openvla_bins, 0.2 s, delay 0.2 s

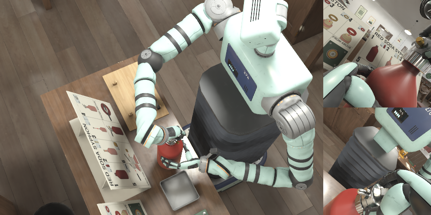R 35 112 1509, -2 40 92, 93 -34 17, 36, tips 13 16 104, 18 64 105, 3 63 105. L 42 167 1600, -66 -65 37, 75 -60 28, 81, tips 13 13 102, 18 -89 104, 3 -89 105. Base. Camera 1677, 2 -40 -91

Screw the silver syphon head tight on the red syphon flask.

128 127 129 128 139 152 66 128 128 127 128 128 128 128 128 128 128 128 128 128 128 128 234 128 128 128 128 128 128 128 128 128 128 128 128
